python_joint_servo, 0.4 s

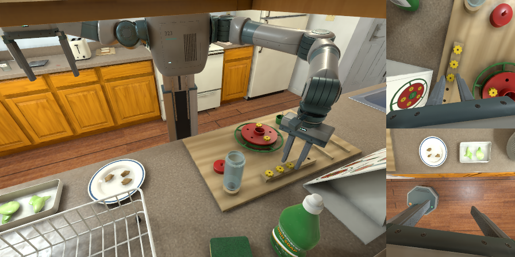R joints 19 105 5 125 -64 101 -145, 353 -489 316, 0 0 -100, 0 -100 0, 128. L joints 86 36 -94 78 88 -83 -16, 710 261 51, 0 0 -100, -85 -52 0, 33. Torso joints 780. Base. Camera 1059 -147 519, -79 16 -59, 22 98 -3
right.servo_j([0.330, 1.824, 0.089, 2.174, -1.124, 1.768, -2.524])
right.gripper.move(0.128)
left.servo_j([1.505, 0.621, -1.648, 1.354, 1.543, -1.443, -0.284])
left.gripper.move(0.033)
torso.move(0.780)
base.move(0.000, 0.000, 0.000)

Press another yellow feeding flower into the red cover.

right.servo_j([0.330, 1.824, 0.088, 2.175, -1.124, 1.768, -2.524])
left.servo_j([1.493, 0.619, -1.650, 1.350, 1.534, -1.432, -0.275])
